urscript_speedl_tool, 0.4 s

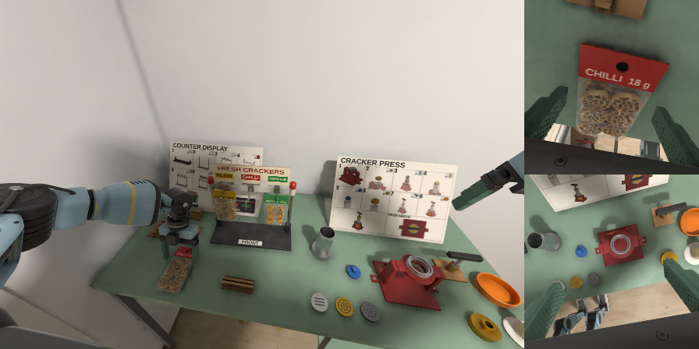R 423 243 236, 6 95 30, 99 -1 -17, 110. L -276 601 347, -7 93 -37, 99 0 -17, 94. Base. Camera 638, 0 59 81, 100 0 0

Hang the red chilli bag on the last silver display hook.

speedl(in_tool([0.000, 0.000, 0.000, 0.00, 0.00, 0.00]), a=5) # right
rq_move(0) # right
speedl(in_tool([0.002, 0.000, 0.034, -0.01, 0.00, -0.02]), a=5) # left
rq_move(113) # left
set_base([0.000, 0.000, 0.000])
